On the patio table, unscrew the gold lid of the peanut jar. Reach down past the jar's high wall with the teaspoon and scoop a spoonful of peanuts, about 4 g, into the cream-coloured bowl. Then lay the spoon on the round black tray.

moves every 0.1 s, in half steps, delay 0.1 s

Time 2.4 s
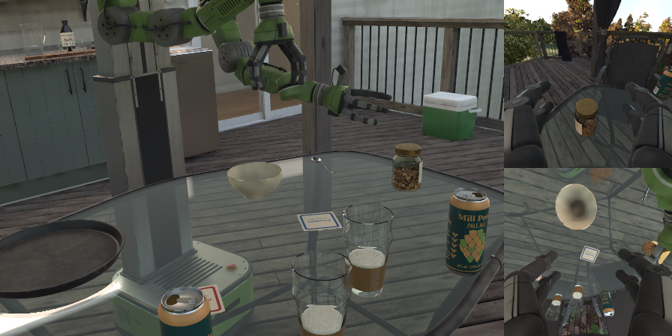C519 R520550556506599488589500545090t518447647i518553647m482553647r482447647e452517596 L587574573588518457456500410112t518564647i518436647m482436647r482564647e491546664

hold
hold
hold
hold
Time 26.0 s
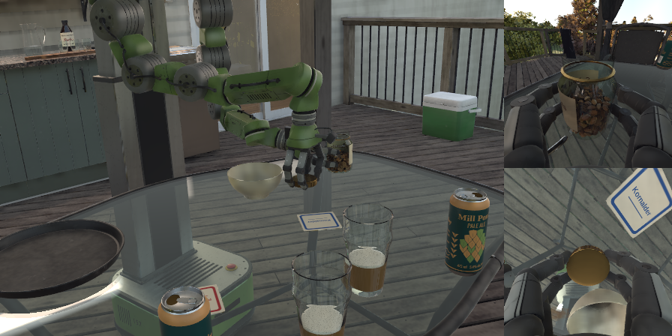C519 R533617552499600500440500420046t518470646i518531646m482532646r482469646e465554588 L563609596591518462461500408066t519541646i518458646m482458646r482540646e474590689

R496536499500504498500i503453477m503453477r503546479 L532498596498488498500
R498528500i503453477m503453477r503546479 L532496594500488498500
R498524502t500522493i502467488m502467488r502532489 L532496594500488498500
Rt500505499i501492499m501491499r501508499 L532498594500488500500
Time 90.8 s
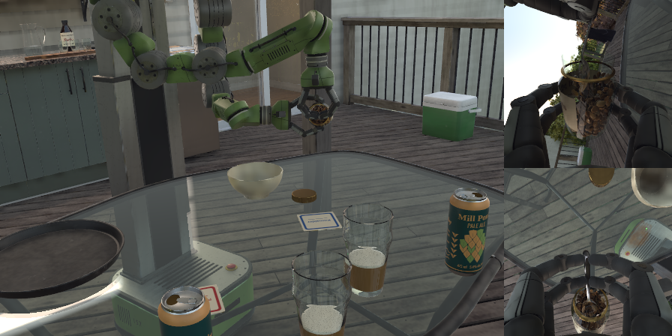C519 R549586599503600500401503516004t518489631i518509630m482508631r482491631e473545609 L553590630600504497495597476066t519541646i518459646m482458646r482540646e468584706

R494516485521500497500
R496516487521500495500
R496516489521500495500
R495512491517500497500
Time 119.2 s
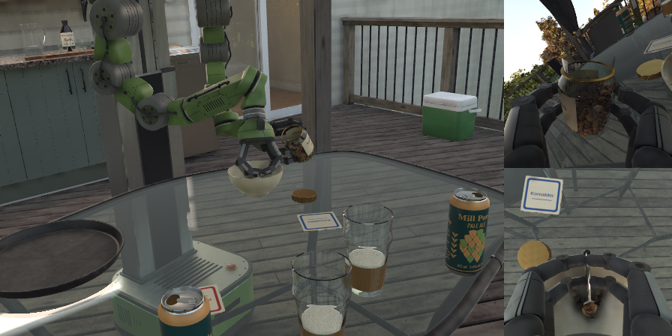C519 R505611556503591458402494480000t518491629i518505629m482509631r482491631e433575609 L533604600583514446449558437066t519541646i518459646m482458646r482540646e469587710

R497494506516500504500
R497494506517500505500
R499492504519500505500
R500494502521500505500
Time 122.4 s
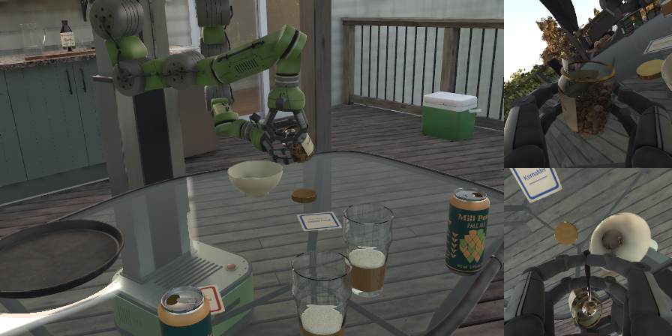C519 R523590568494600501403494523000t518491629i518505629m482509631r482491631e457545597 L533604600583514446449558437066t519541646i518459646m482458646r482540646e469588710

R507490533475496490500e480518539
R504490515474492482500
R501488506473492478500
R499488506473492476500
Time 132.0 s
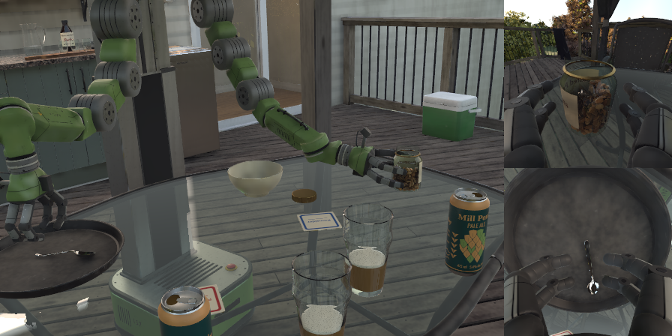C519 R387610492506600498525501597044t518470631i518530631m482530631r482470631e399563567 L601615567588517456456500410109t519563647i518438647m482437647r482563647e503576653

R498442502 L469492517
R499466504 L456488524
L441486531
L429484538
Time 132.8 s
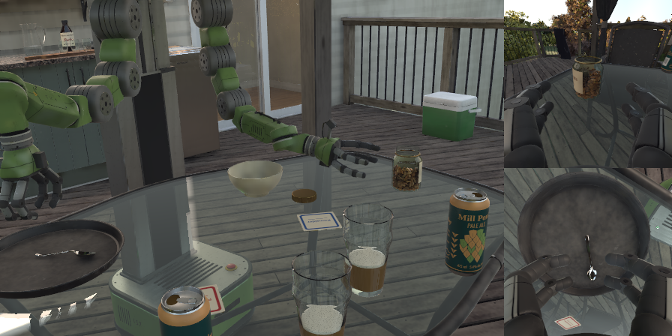C519 R387602492507600498525500597045t518470631i518531631m482531631r482469631e399559566 L578611578588517456455500410112t519564646i518436647m482436647r482564647e485587672

hold
hold
hold
hold
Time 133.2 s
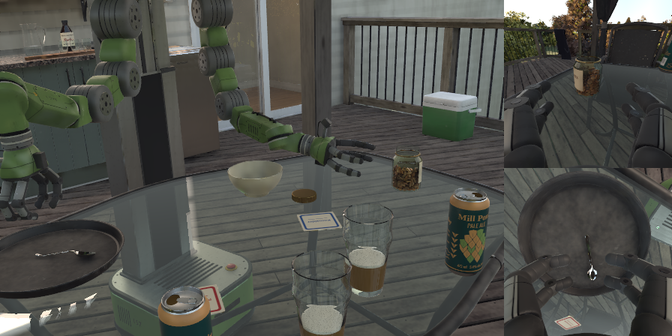C519 R387602492507600498525500597045t518470631i518531631m482531631r482469631e399559566 L577611579588517456456500410112t519564646i518436647m482436647r482564647e484587673

hold
hold
R499496504 L499498504
hold
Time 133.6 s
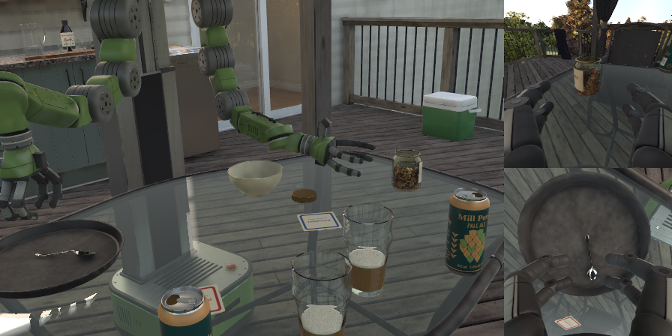C519 R387602492507600498525500597045t518470631i518531631m482531631r482469631e399559566 L577611579588517456456500410112t519564646i518436647m482436647r482564647e484587673

hold
hold
hold
hold
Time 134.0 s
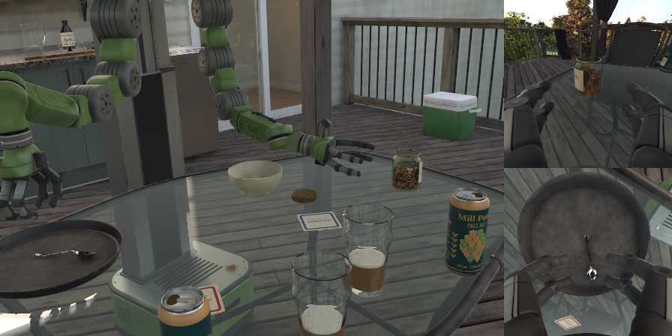C519 R387602492507600498525500597045t518470631i518531631m482531631r482469631e399559566 L577611579588517456456500410112t519564646i518436647m482436647r482564647e484587673

hold
hold
hold
hold
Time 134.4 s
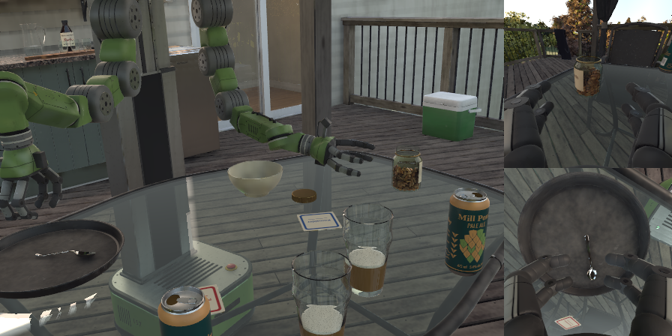C519 R387602492507600498525500597045t518470631i518531631m482531631r482469631e399559566 L577611579588517456456500410112t519564646i518436647m482436647r482564647e484587673

hold
hold
hold
hold
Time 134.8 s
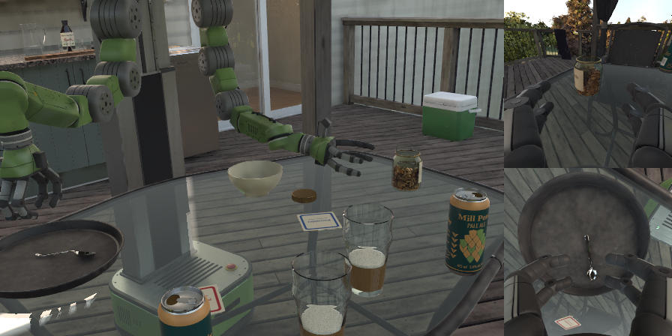C519 R387602492507600498525500597045t518470631i518531631m482531631r482469631e399559566 L577611579588517456456500410112t519564646i518436647m482436647r482564647e484587673

hold
hold
hold
hold
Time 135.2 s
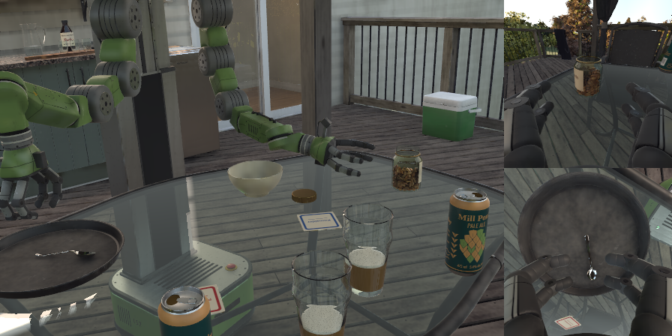C519 R387602492507600498525500597045t518470631i518531631m482531631r482469631e399559566 L577611579588517456456500410112t519564646i518436647m482436647r482564647e484587673

done
